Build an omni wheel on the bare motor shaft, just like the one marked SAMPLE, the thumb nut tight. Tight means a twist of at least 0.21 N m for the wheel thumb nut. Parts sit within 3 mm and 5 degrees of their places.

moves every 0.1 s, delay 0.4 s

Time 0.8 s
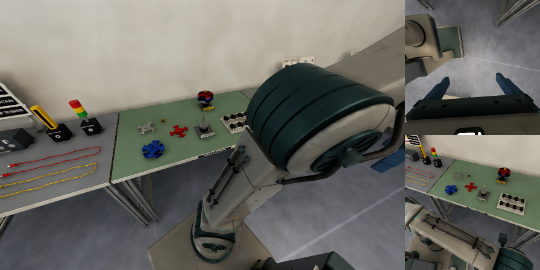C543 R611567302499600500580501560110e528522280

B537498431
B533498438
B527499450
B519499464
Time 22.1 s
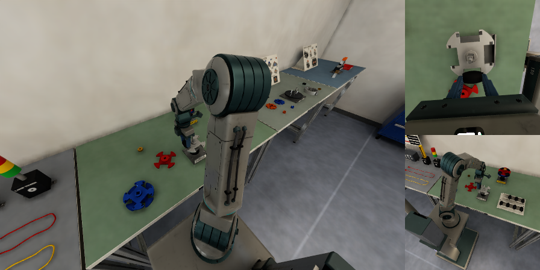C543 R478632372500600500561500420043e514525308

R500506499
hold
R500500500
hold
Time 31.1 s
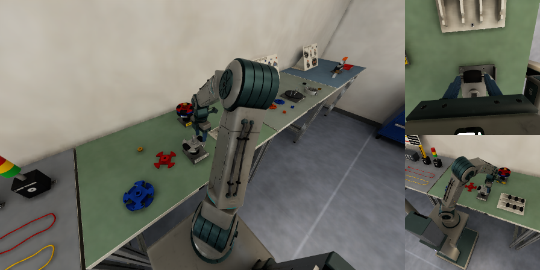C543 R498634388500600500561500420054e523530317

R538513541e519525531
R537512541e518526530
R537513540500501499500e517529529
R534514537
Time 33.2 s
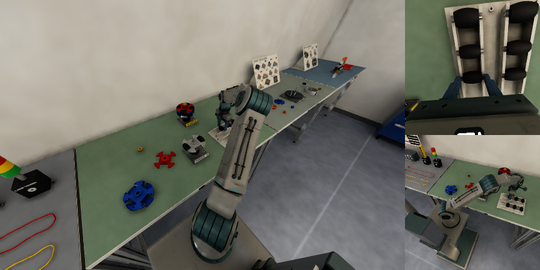C543 R534650427500600500560500420054e541557347

hold
hold
hold
R500493500
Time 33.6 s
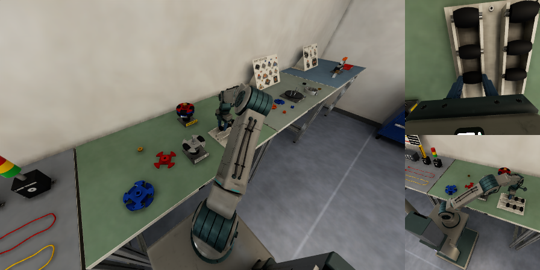C543 R534650427500600500560500420043e541557347

R500485500
R499476500
R497471498500499500500e499490491
R492474495500495500500
R487480490500490500500
R482487487500485500500
R479489486500483500500
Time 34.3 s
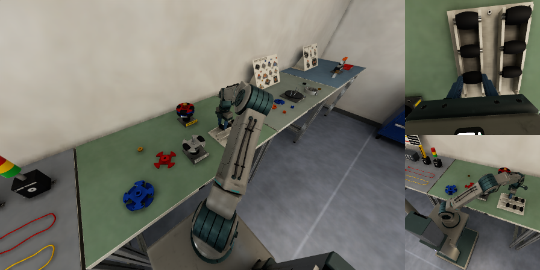C543 R534645427500600500560500420043e540555345

R479492486500482500500
R479493486500481500500
R479493486500481500500
R479493485499481500500
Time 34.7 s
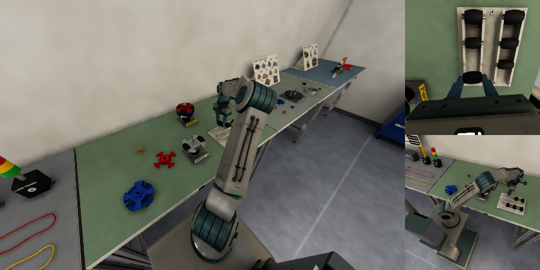C543 R529636423500600500570500428043e539550341

R479493485499481500500e500493491
R480494485500481500500
R480493485500482500500
R479493485500482500500
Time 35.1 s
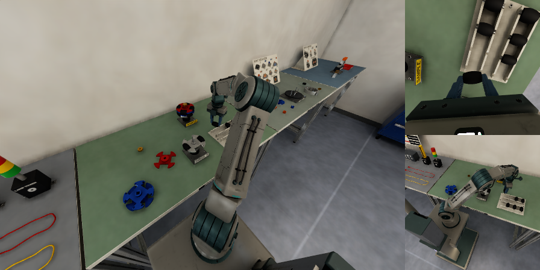C543 R520633417500600500586500450043e537545336

R478493486500481500500
R479493486500481500500
R479494485500482500500
R478495485500481500500
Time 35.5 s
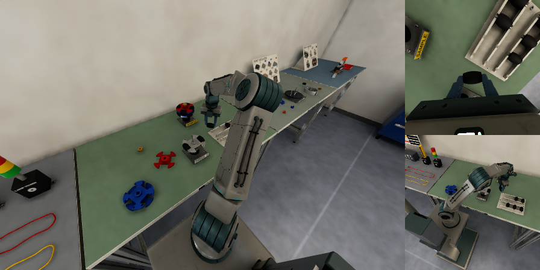C543 R511630411500600500597500475043e536542332

R478495485500481500500e500497495
R478496485499481501500e501498496
R479498485499482501500e499497496
R479498485500482500500e497497496
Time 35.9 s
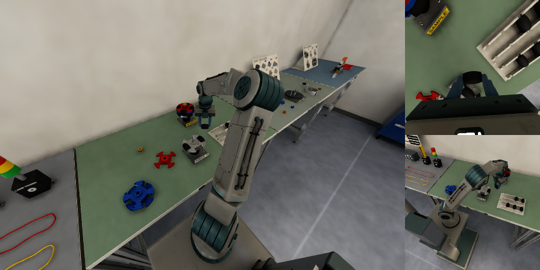C543 R503628405500600500600500502043e534539329

R478499485500481500500
R479501485500481500500
R479504485500483500500
R480506486500486500500
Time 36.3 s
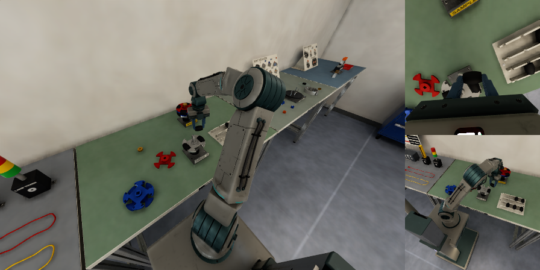C543 R494626399500600500596500529043e533537327

R485509490500491500500
R493512495500496500500
R498509498
hold
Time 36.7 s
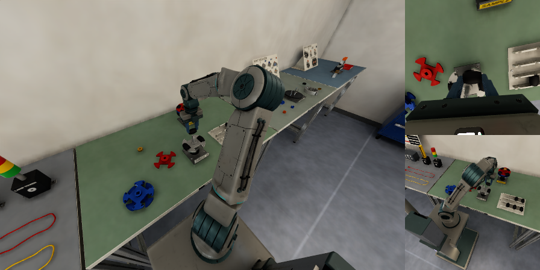C543 R485627393500600500585500553043e532536326

hold
hold
hold
R499503501500499500500
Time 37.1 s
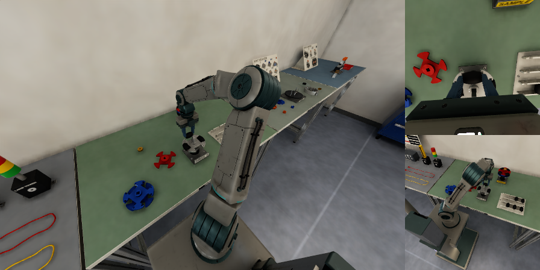C543 R481631390500600500580500560043e531537327

R499507501
R499510500
R500510500
R500510500
R500510500
hold
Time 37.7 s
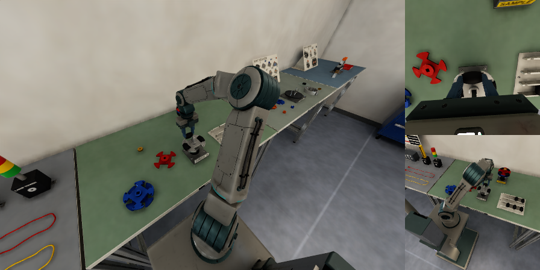C543 R481632390500600500579500561043e531537328

hold
R500500500
hold
R500500500500500500511
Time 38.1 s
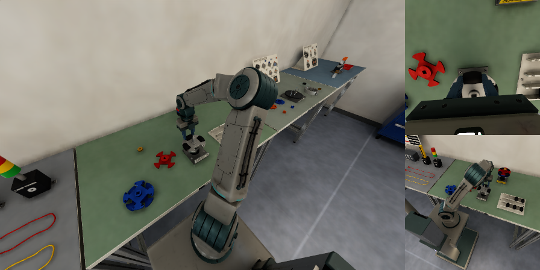C543 R480637390500600500579500561043e531539330

hold
hold
hold
hold
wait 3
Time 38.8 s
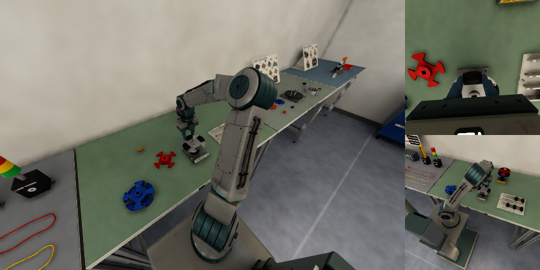C543 R480637390500600500579500561043e531539330

R500493500
R502486500500501500500e503497494
R509482502500503500500
R517485504500507500500
R524491506500512500500
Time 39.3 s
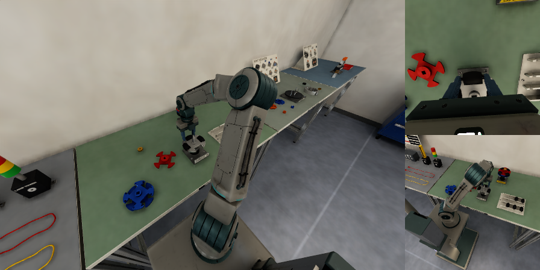C543 R480637390500600500579500561054e531539330

R527497507500517500500
R528500507500519500500
R528501507500519500500
R528502507500519500500
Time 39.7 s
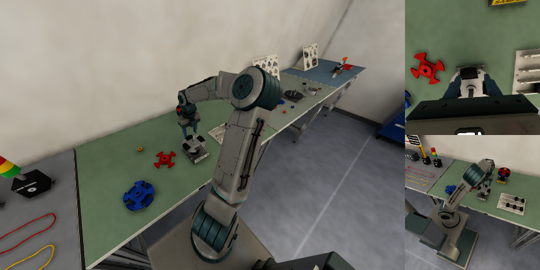C543 R484631391500600500582500557054e532537327

R528502507500519500500e507501498
R528502507500519500500
R529502507500519500500
R528503507500519500500
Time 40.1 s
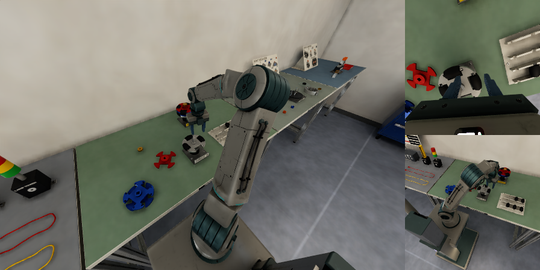C543 R495630394500600500594500534054e534535323

R528504507500519500500
R528505506500519500500
R527506506500519500500
R527507507500519500500
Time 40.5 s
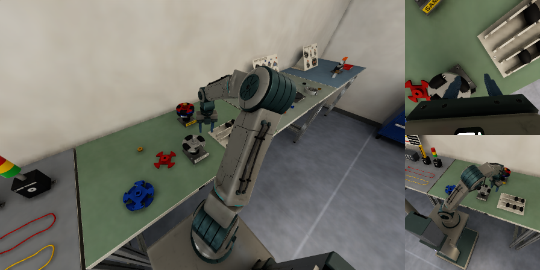C543 R507631397500600500600500507054e536536323

R527507507500519500500e508505504
R527507507500519500500e509505504
R527507506500519500500e508505504
R527507506500519499500e506505504
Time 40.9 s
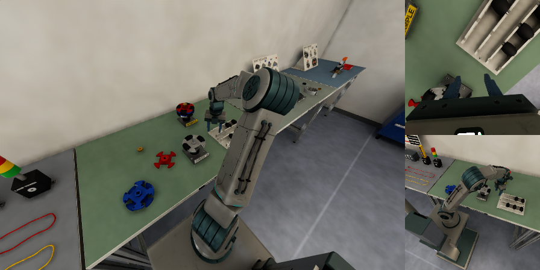C543 R519633399500600500598500479054e538536323

R527507506500519499500
R528507507500519500500
R528508507500519500500
R526509507500518500500
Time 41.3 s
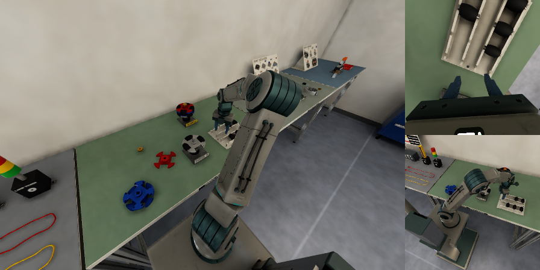C543 R530636402499600500588500453054e542539324

R523511506500516500500
R516513504500510500500
R509515502
R503509501
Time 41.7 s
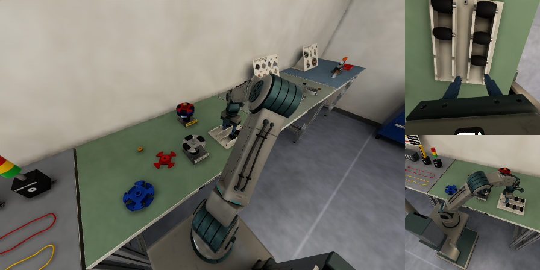C543 R541639405500600500572500430054e544541327

hold
hold
hold
R500500500500501500500
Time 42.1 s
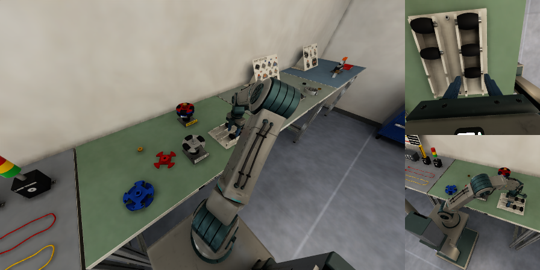C543 R548645407500600500560500420054e547545330

hold
hold
R499505500
R499511499
R500513499
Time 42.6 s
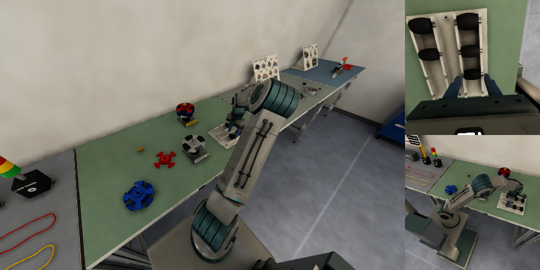C543 R549645407500600500560500420054e547545330

R500511500
R500506500
Re504502500
hold
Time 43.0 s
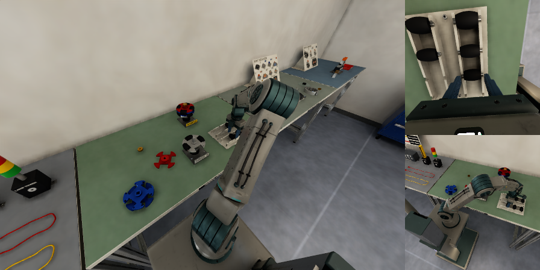C543 R548647407500600500560500420054e547545331

R501500499500500500476
hold
R499500500
hold
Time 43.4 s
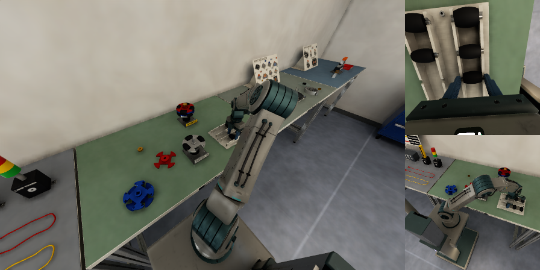C543 R548650407500600500560500420054e548547332

hold
hold
R500493500
R500485500
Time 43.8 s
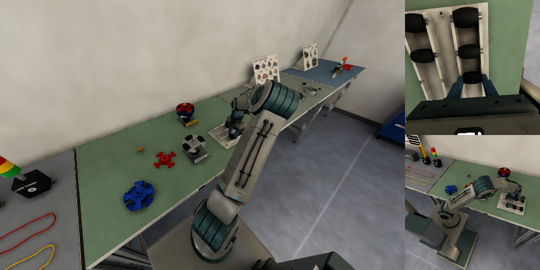C543 R548650407500600500560500420043e548547332

R499476499
R498471498
R493473495500495500500
R487480491500490500500
R482487488500485500500
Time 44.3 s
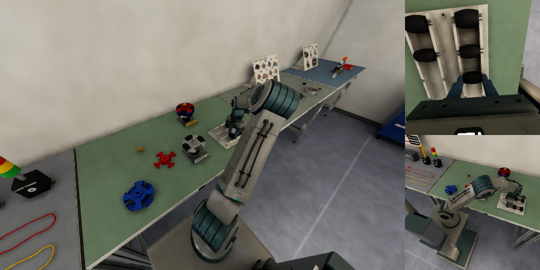C543 R548648407500600500560500420043e548546331

R480490486500483500500
R479491486500481500500e496491487
R479492486500481500500
R480493486500481500500
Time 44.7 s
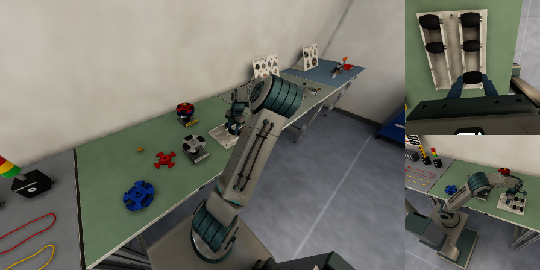C543 R545637405500600500565500424043e544541326

R479494485500481500500
R479493485500481500500
R479493486500482500500
R479493486499482500500
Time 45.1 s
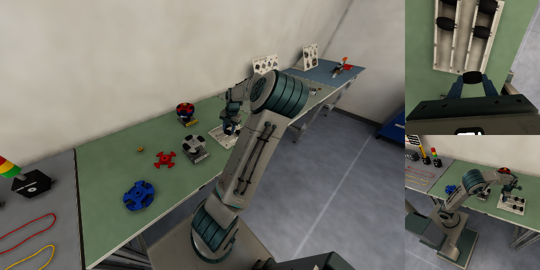C543 R537634399500600500583500444043e542536320

R479493486499481500500
R479493485500481500500e495494488
R479493485500481500500
R479494485500481500500
